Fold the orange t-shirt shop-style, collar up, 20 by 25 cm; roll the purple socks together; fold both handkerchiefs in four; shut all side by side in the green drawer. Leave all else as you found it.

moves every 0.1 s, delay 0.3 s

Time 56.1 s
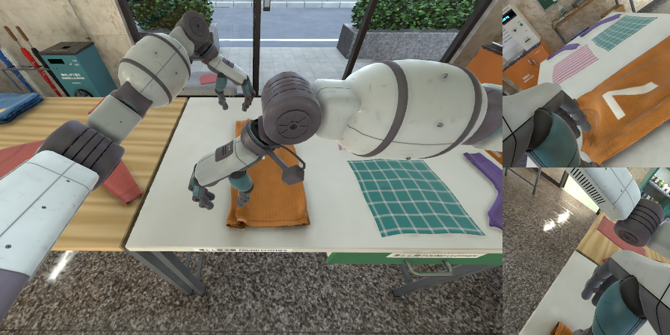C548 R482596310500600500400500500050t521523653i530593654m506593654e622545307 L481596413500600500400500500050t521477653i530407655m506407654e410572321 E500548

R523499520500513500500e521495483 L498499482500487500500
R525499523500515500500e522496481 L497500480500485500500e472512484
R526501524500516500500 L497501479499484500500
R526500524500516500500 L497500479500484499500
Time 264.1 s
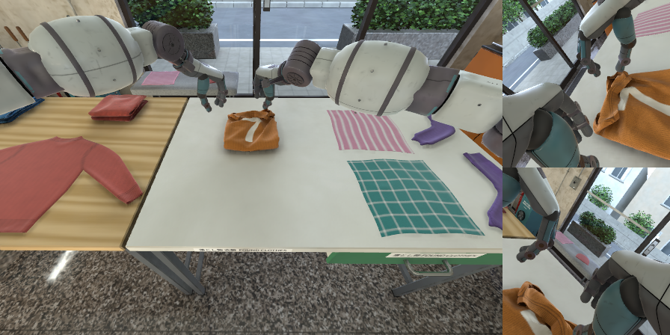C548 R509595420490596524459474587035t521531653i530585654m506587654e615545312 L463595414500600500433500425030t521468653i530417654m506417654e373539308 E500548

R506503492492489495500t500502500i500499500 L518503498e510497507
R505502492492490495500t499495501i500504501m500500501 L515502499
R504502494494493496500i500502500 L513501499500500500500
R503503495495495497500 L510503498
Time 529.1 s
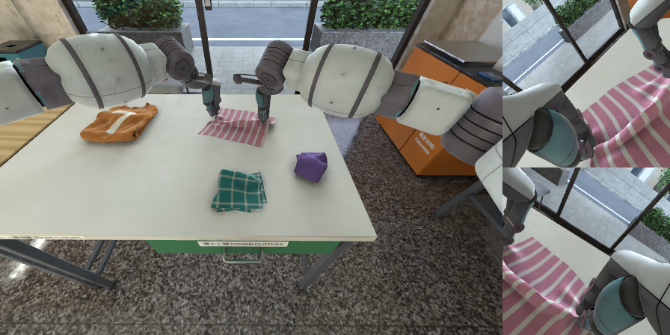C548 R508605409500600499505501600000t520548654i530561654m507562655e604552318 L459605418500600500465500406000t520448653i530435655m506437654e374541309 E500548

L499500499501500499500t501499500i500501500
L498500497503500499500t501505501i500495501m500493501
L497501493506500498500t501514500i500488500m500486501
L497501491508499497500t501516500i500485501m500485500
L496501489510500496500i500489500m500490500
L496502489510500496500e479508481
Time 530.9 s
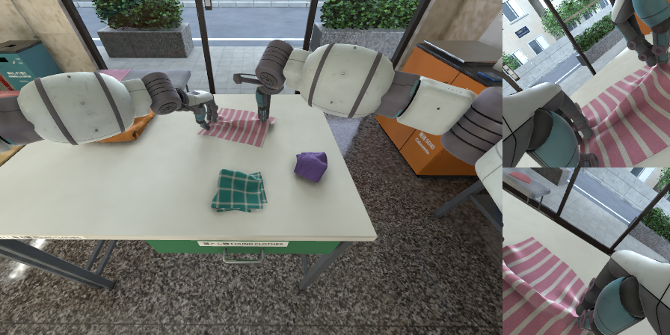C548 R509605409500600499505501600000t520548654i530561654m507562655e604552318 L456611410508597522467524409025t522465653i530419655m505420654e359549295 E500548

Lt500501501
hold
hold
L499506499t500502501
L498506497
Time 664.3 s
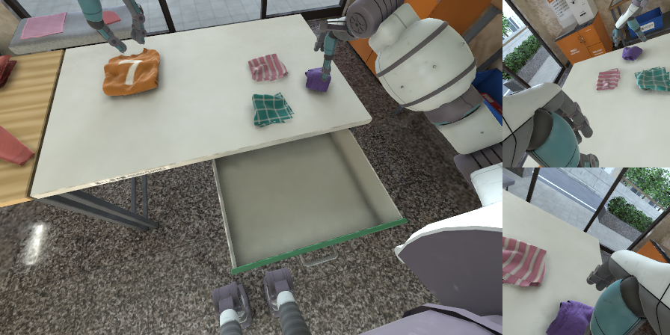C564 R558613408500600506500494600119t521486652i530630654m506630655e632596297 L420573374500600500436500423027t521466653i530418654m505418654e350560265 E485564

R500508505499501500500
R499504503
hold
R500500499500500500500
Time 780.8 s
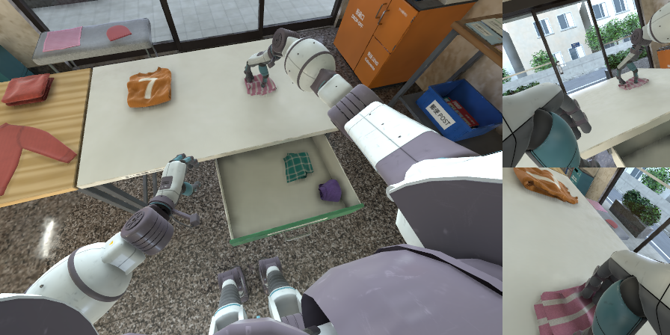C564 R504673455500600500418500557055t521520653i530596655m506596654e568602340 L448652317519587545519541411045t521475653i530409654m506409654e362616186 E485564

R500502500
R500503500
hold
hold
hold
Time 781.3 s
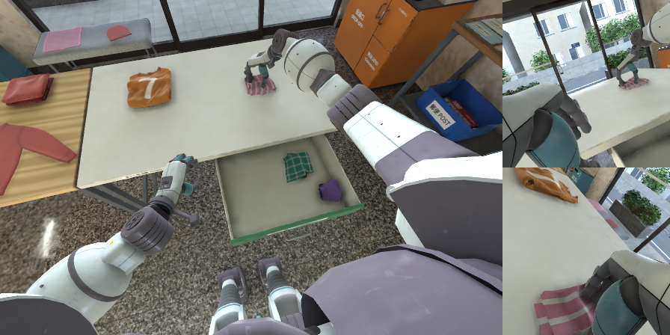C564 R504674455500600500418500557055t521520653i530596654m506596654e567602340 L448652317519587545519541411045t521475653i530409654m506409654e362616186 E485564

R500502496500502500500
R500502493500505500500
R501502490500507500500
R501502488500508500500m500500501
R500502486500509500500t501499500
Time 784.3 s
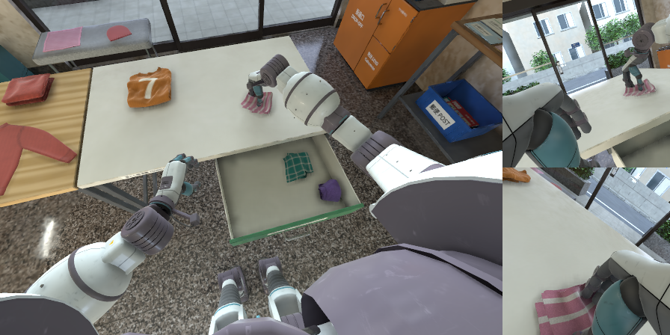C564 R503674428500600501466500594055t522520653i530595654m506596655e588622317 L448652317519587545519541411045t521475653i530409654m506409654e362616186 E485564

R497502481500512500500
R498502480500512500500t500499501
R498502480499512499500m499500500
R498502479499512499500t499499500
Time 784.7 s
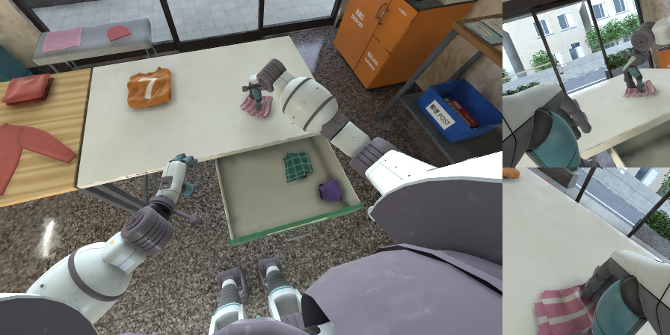C564 R502674422500600500478500597055t522520653i530595654m506596655e588625313 L448652317520587545519541411045t521475653i530409654m506409654e362616186 E485564

R497502479500512500500
R498502479500513500500e494510489
R498502480500513499500
R498502480499512499500m500499500
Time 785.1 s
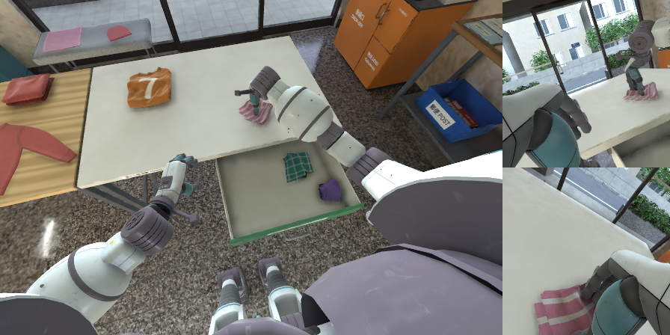C564 R501674414500600500495500600055t522520654i530595654m506596655e586630308 L448652317520587545519541411045t521475653i530409654m506409654e362616186 E485564

R497502480499512499500
R497502479500512499500
R497502479500513499500
R497502479499513500500m501500500
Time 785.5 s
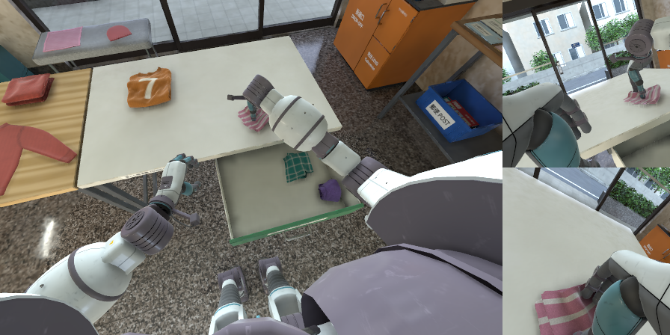C564 R501674405499600500514500599055t521520653i530595654m505596654e584634303 L448652317519587545519541411045t521475653i530409654m506409654e362616186 E485564

R498502480499512500500t501499500
R498502480500512499500
R498502481500511499500e490507493
R498502484499510499500
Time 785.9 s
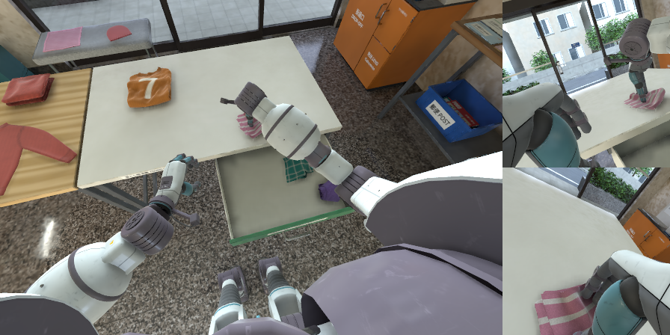C564 R500674397499600500532500595055t521520653i530595654m506596654e579639298 L448652317519587545519541411045t521475653i530409654m506409654e362616186 E485564

R498502487499508500500t500499501
R498502491499506500500
R499502495m499500500
hold
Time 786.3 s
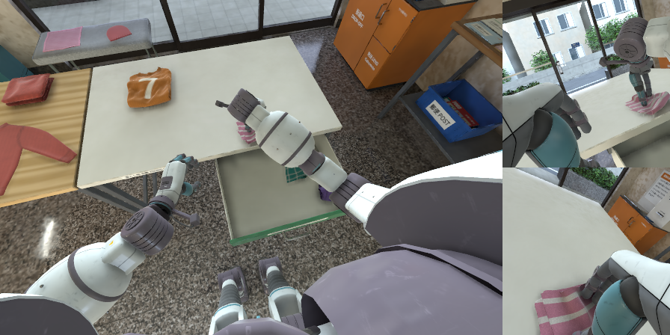C564 R499674389500600500547500588055t522520653i530595654m506596654e575642294 L448652317520587545519541411045t521475653i530409654m506409654e362616186 E485564

hold
R501502497m500500501
R502502493
R503502490
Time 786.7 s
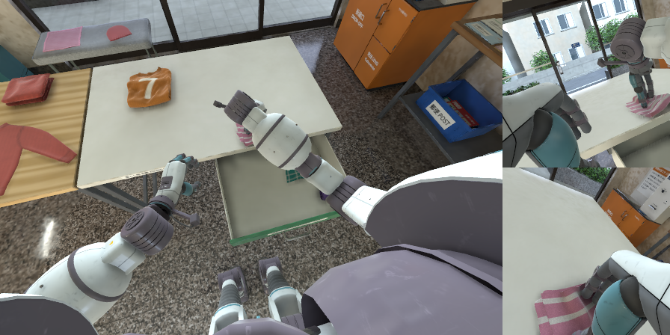C564 R499674387499600500551500586055t522520654i530595654m506596654e573643293 L448652317519587545519541411045t521475653i530409654m506409654e362616186 E485564

R503502488t499499499
R503502487
R503502487
R503502487t499500500
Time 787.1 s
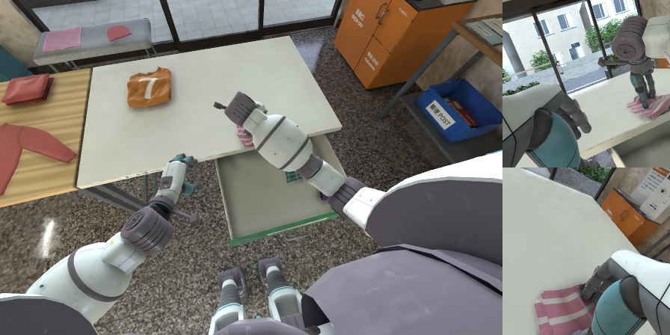C564 R499674384500600500551500586055t522520654i530595654m506596655e574644291 L448652317520587545519541411045t521475653i530409654m506409654e362616186 E485564

R504502487t500501500
R503502489
R502502493e506499497
R501503496
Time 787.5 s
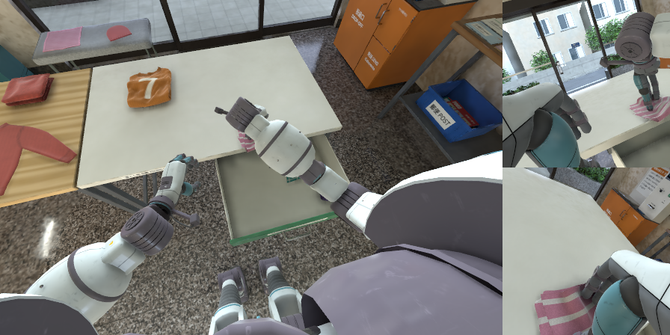C564 R501674379500600500551500586056t521519653i530595654m506596655e576645287 L448652317520587545519541411045t521475653i530409654m506409654e362616186 E485564

hold
Rm500501499
Rm500501500
R500501500t500498500i500502500m500502500 Lt500502500i500498500m500498500
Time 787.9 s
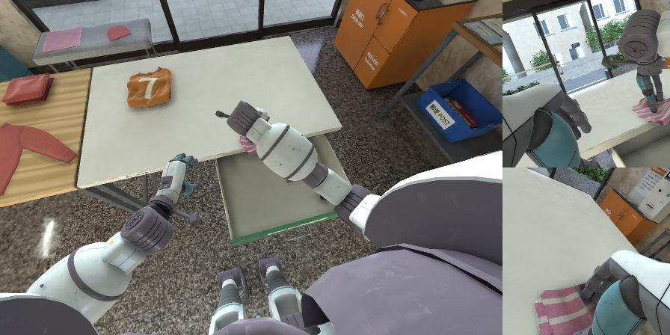C564 R501674376500600500551500586055t521520653i530595654m506596655e578645286 L448652317519587545519541411045t521475653i530409654m506409654e362616186 E485564

R500495500500500500500 Lt500505500i500495500m500495500
R500489500i500502500m500502500 Lt500506500i500494500m500494500
R502483499501497500500m500501500
R504481496502493501500 L501500500
R508485494504489502500m500499500 L506501505
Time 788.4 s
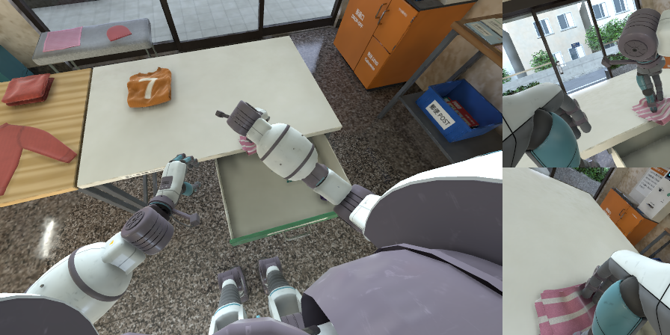C564 R502673376500600500551500586057t521519653i530596654m506597654e578645286 L448652317520587545519541411049t521476653i530407654m506407654e362616186 E485564

R510489493505487502500 L513502511499501500500
R511493493506485503500e541489490 L519503516498502500500
R511494493506484503500 L522502519498502500500
R511495492506484503500 L523503521498502500500
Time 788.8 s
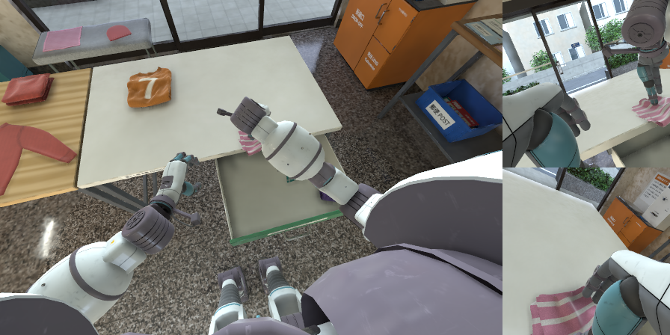C564 R503666375499600504543497590059t521518653i530597654m506598654e585643286 L449652318520587545519541411057t521481653i530403654m506403654e363617187 E485564

R511495492506485504500 L524503523498503500500e516519531
R511497492505485504500 L525504522498503500500e516517533
R512499493504484504500 L525504522498503500500e517517532
R512503493504484505500 L526505522498503500500e519517530
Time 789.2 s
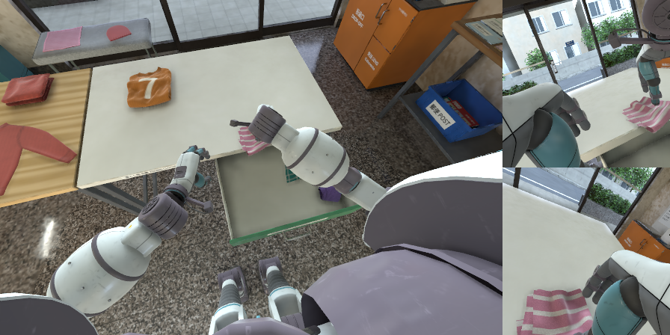C564 R507663371494599511522490597058t521518653i530597654m506597654e602638281 L458653326521588542516539409057t521481653i530403654m506403654e369626197 E485564

R512503494504484505500 L526504522498502500500e520515530
R511504494504484505500 L525505522498502500500
R511504493504484505500 L526507521
R512505493504484505500 L526509520499501500500
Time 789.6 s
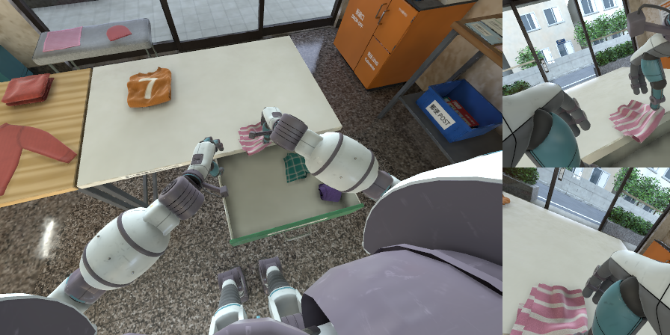C564 R512662368485598516499484599058t521518653i530597654m506597654e619629275 L469655335522590538512536408057t521481653i530403654m506403654e377634211 E485564

R512504494504484506500 L526509519498501500500
R511504495503486505500 L526509520498501500500e522510526
R510504496503487504500 L526510519499501500500e522508525
R508504496502489504500 L523509518499501501500
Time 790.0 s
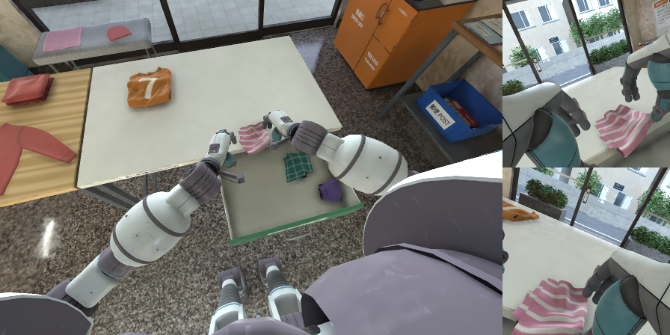C564 R516664365475595517477477595058t521518653i530597654m506597654e635617272 L480658345523591535510534406057t521481653i530403654m506403654e387640223 E485564

R506502497502492503500 L521507516
L517506513499501500500
R501501500500499501500 L513505508
L506502504
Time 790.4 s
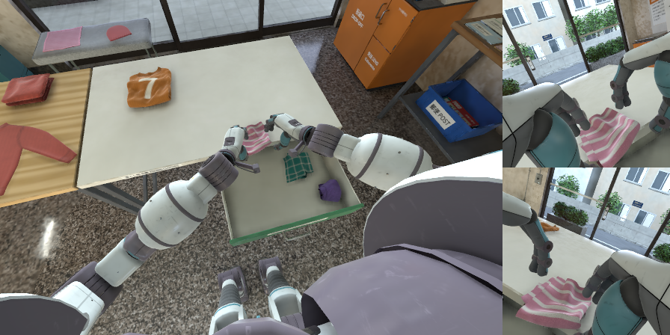C564 R519665363467593516461471588058t521518653i530597654m506597654e645604272 L491663353523592533509531405057t521481653i530403654m506403654e397644233 E485564

L501501501
L500500500
hold
hold
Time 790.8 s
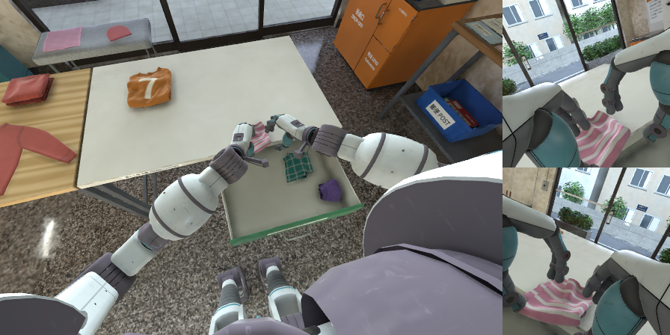C564 R520665363465592515459470586058t521518653i530597654m506597654e646602272 L496665357523592531508530405057t521481653i530403654m506403654e402646237 E485564

hold
R497502501 L500503501501500500500
R494503502 L500506501502500500500
R492505503501500501500 L500509501503499500500
R490506503502501501500 L500510501504498500500
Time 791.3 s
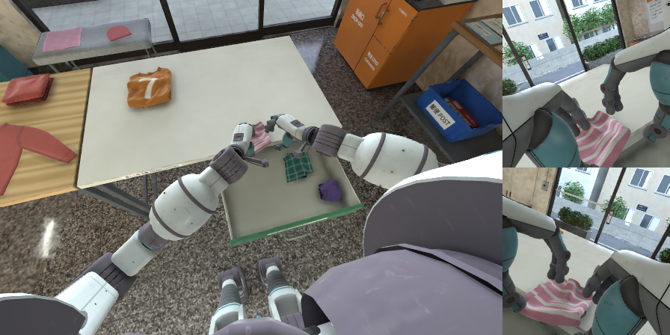C564 R520665363464592515459470586058t521518653i530597654m506597654e646602272 L496665357523592532508531405057t521481653i530403654m506403654e402646237 E485564

R490509503502501501500 L500511501505499500500
R491510503502501501500 L500510501505499500500e503503490
R494511502503501501500 L500512501505498500500e504503489
R496513501503501502500 L500512501506498500500
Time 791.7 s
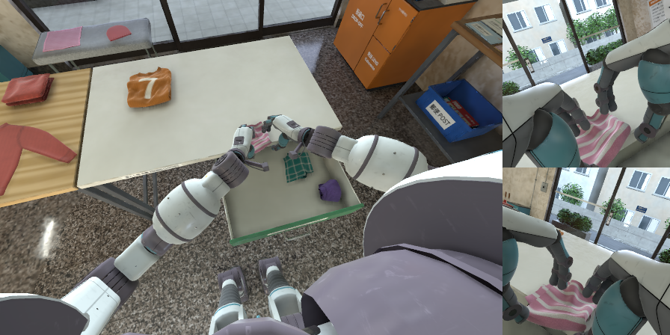C564 R516668364464592517460468586058t521518653i530597654m506597654e643607272 L496668357522590536509535407057t521481653i530403654m506403654e404647234 E485564

R497513502503501502500 L500511500506499500500
R498513501503501501500 L501512500505499500500
R498511501503500501500 L500509501504499500500
R499508500502500501500 L500506500503499500500
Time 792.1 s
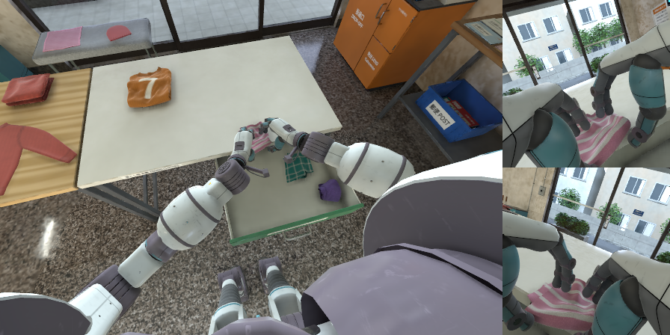C564 R513673365462590521461464585058t521518653i530597654m506597654e639614268 L496673359522587544511543410057t521481653i530403654m506403654e406648230 E485564

L500503500
hold
R500500501
Re501498503
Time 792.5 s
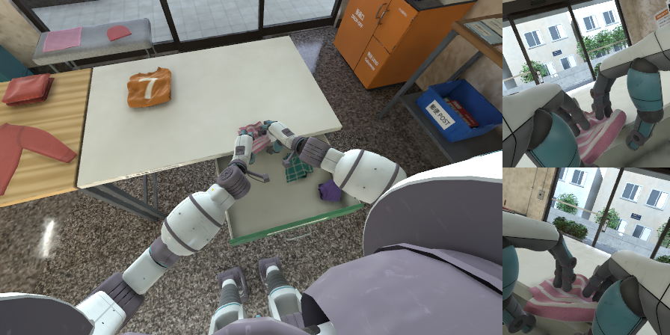C564 R513677366460589524462461584058t521518653i530597654m506597654e635619264 L496676359521585549512547413057t521481653i530403654m506403654e409650225 E485564

hold
hold
hold
hold
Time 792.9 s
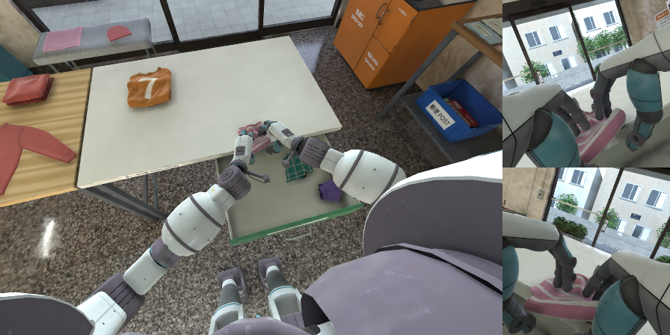C564 R513677366460589524462460584058t521518653i530597654m506597654e635619264 L496677359521585549512547413057t521481653i530403654m506403654e409650225 E485564

R500502499 L500501500
R500503498501500501500 L500502500
R501503495502501502500 L500503499501500500500
R502503493504501502500 L501503497
R502503491504501502500 L501502495502500500500
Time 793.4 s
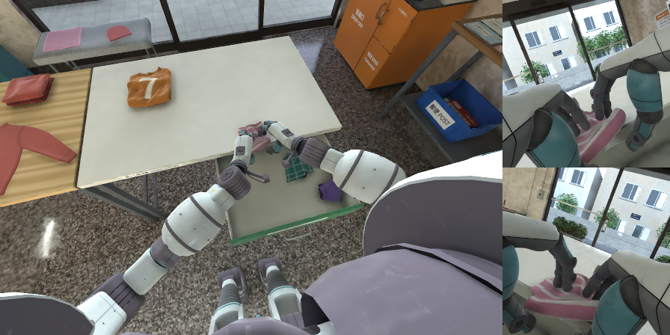C564 R513677366460589524462460584058t521518653i530597654m506597654e635619265 L496677359521585549512547413057t521481653i530403654m506403654e409650225 E485564

R502503491504502502500 L502501495502499500500
R501503491504502503500 L502501495502499500500
R502503492504501503500 L502501496502499500500
R502502494503501502500 L501501496502500500500
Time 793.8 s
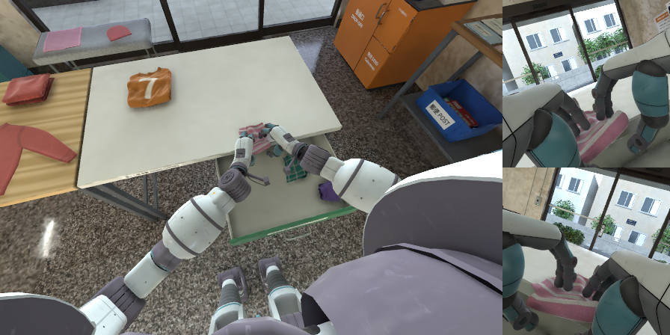C564 R513678363458586529465455582059t521518653i530597654m506598654e634622257 L497678358521584551512549414057t521481653i530403654m506402655e410651223 E485564

R502502496502501501500m500498500
L500500499
R500501499
hold
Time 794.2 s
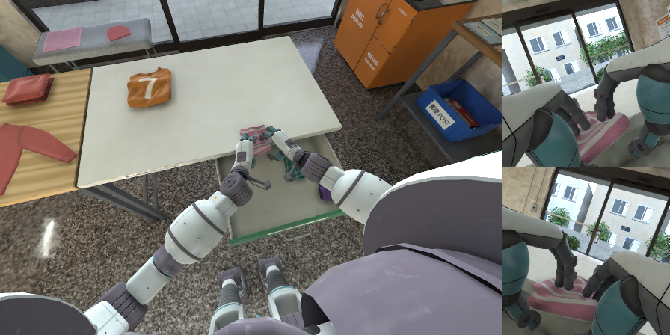C564 R514679360456583534468449580059t521518653i530597654m506598654e630627246 L497678356520582553513552415057t521481653i530403654m506402655e411652220 E485564

hold
R500500501500500500500t500502500i500498500m500497500 L500499501t500496500i500501500m500502500
R499499502t500505500i500495500m500494500 L500499502t500493500i500505500m500505500
R498498503t500509500i500492500m500491500 L500498503t500490500i500508500m500509500
R499498503t500511500i500490500m500489500 L499498504t500489500i500510500m500510500
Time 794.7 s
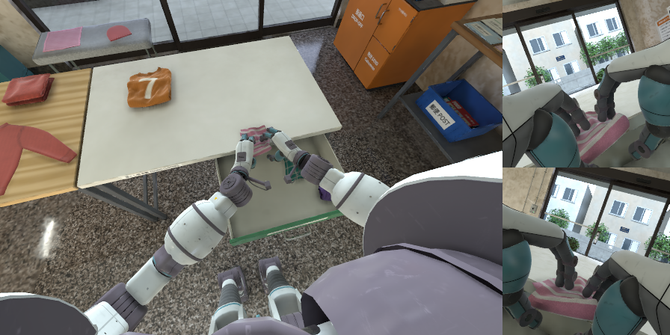C564 R514679360456582535468449580059t521518653i530597654m506598655e629628244 L497678356521582553513552415057t521481653i530403654m506402655e411651219 E485564

R499499503t500510500i500489500m500488500 L499498503t500490500i500511500m500512500
R499499503t500509500i500489500m500487499 L500499503t500491500i500511500m500512500
R499500503t500509500i500490500m500500499 L500500503t500502500i500501500m500501499
R499501502t500508500i500495500 L500500503500499500500t501490497i500507498m500506497e499500504
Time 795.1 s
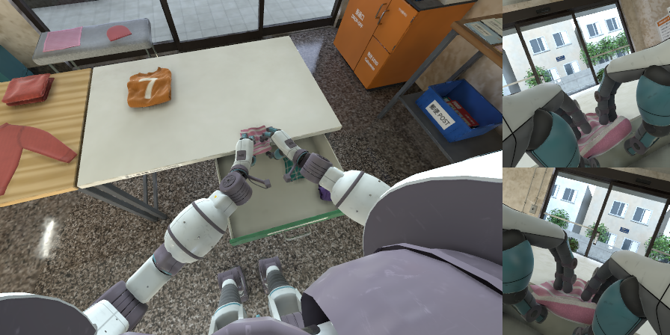C564 R513678361456582535468448580041t521528653i530588655m506591655e629628245 L497677357521582553513552415037t521469653i530412654m506411655e411651220 E485564

R499500503t500503500i500497500 L499500503t502477493i500514496m500510497e498500504
R499498504t500503500 L499499503500500500500t503468489i499520493m500513496e499500503
R499498503t501509497i500492498m500495499 L499499503t502477491i499514495
R499498502t502521493i500485495m500490498 L500500503t502484494i500511496m500509497
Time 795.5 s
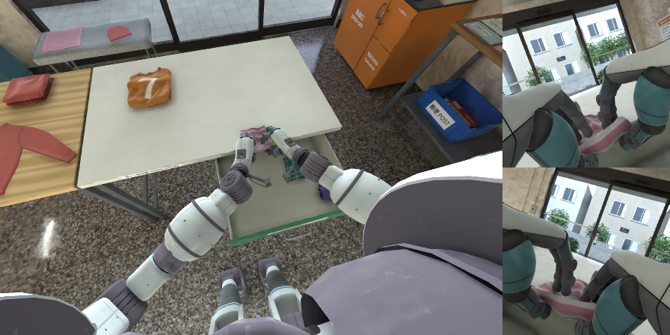C564 R513677362456582535468449580025t521538653i530578655m506588654e629628246 L497676358520582554513552416022t522462652i530421653m506417654e411651221 E485564

R499498503t503529488i499479492m500487496 L500500503
R499499503t503523491 L499500503i500512496
Rt503518493i499485494m500494499 L499500502t501487495i499512496m500506499
Rt503516494i500486495m500497500 Lt500491497i499510498m500504500
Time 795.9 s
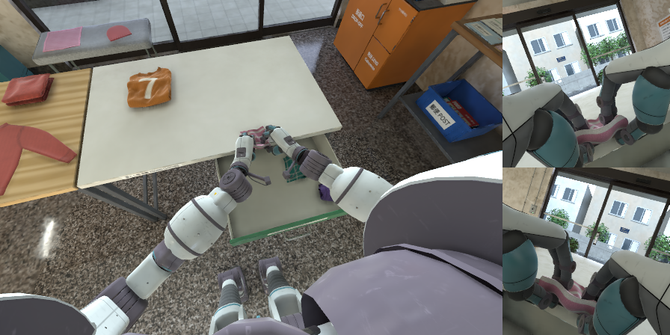C564 R512676363456582535468449580007t522549650i530570653m506582653e629627248 L497675359520582554513552416001t523448649i530428652m506425652e411651222 E485564

Rt503514495i500486495 Lt500494498i500507498m500503500
Rt502511497i500488497 Lt500497500i500505499m500502500
Ri500487496 Lt500496499i500505499
R500500500t503520492i500482493m500494498 Lt501486495i500512496m501506498
R500499500t504523490i500480492m500492498 L500499501t502478491i500516494m501508497
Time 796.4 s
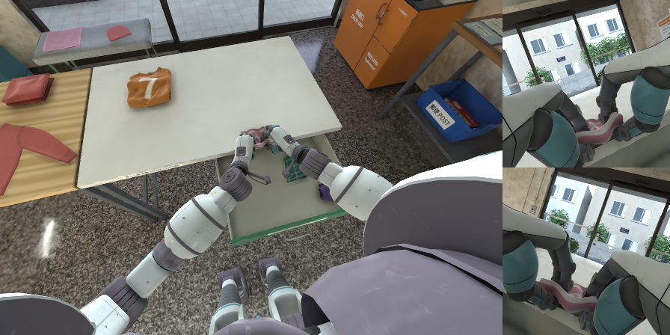C564 R512676364455582535468449580003t521551650i529570653m506579652e629627249 L497675360520582554513552416001t523449650i530429653m506427653e411651223 E485564

R500498500i499480492 Li499516493m501508497
R500498500 L500499500m500508497
Rt504523490m501493498 L500499500t502478490i499517493
Rt504524490i498479491 Li500518493
Ri499479491m500493498 Lm500507497
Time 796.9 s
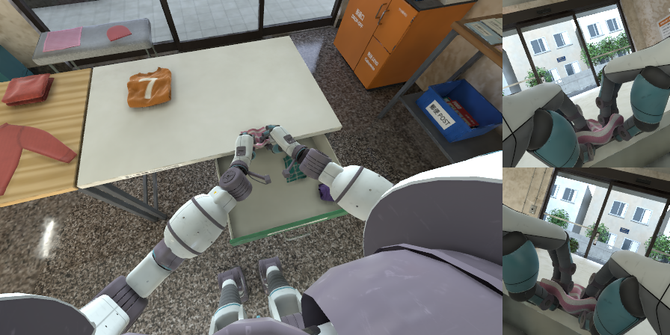C564 R512675363456582535468449580002t521551650i532569654m506577653e630627249 L497675360520582554513552416000t523449650i530429653m506429652e411651223 E485564

hold
Ri501478491m500492497 Lt502477490m501508497
Rt505524489
Rt505525489
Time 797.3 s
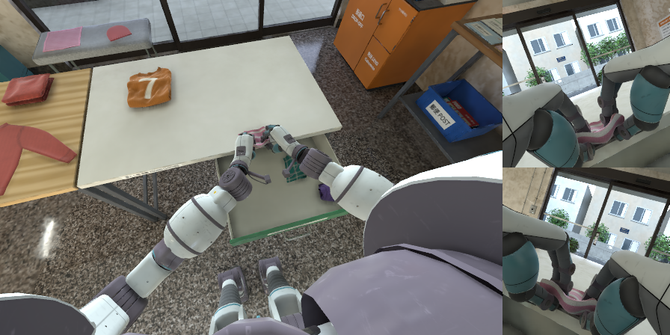C564 R512675363456582535468449580001t519551651i528570654m506576653e630627249 L497674360520582554513552416000t523449650i529429653m506430652e411651223 E485564

Li500519493
hold
Ri502478491
R501500501 L500500500t502476490i500519492m500508497
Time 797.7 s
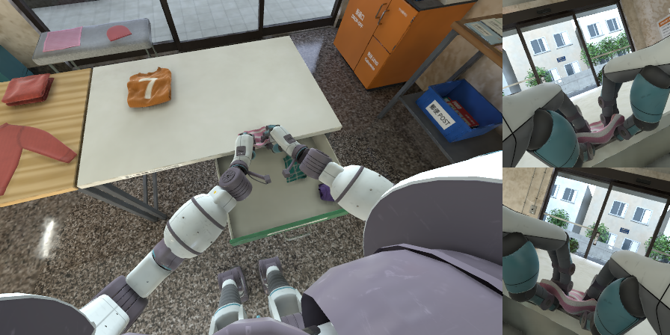C564 R512675363456582535468449580001t519551651i527569654m506576653e630627249 L497674360520582554513552416000t523449651i529429654m506430653e411651223 E485564

R501497500499500499500 L500497500498500500500
R500494499497500498500 L500494499496501500500
R500490499495499498500m500492497 L500491498494501499500t502475489i499520492
R501487499493498497500e520475530 L500489497493501499500m501508497
R501487497493498497500e521472532 L500487497492502500500
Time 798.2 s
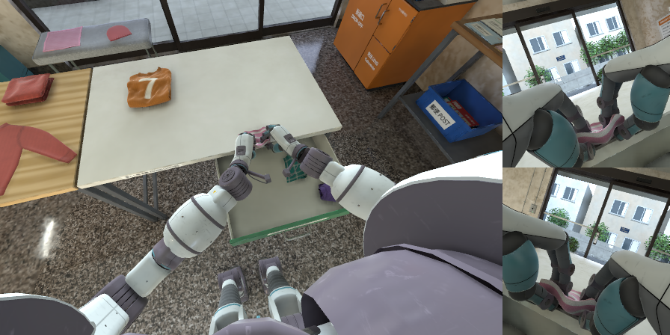C564 R512674363456583534468450580001t520551651i532568655m506576653e630626249 L497673360520583552513551415000t523449651i530429654m506431653e411651224 E485564

R501486497493498497500t505526489i497478490e518474530 L500488497492502500500
R501488497492498496500e514476528 L500489496492501499500t502474489
R502486498493498496500e512476527 L500487496492501499500m500508496
R502485498493498497500e511476525 L499486497492502500500i500521491
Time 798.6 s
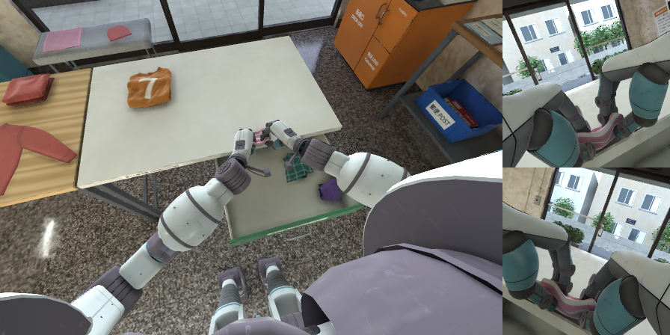C564 R513669362459588526464459584001t520551651i531569655m505575653e637618260 L497669358522588543511541410000t523449651i529429654m507432653e407649229 E485564

R502488497493498497500e510478523 L499489496492502500500
R502489499494499497500e507482519 L499490498494501500500
R502493499496499498500 L499493498495501500500
R502496500 Li498522491
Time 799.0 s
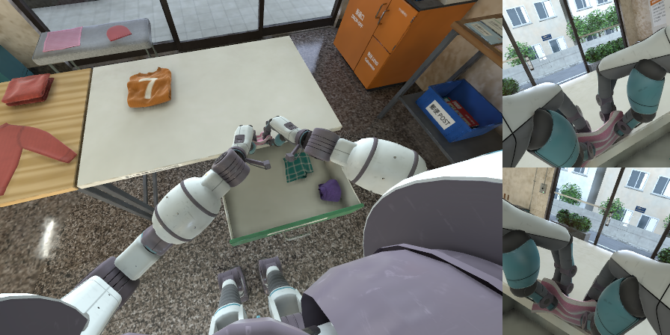C564 R513664360463592515460470587001t517550651i525569654m505575653e642608270 L498664356524592532510531405000t524449651i530428655m506432653e404647235 E485564

hold
R501499501500500499500
hold
hold
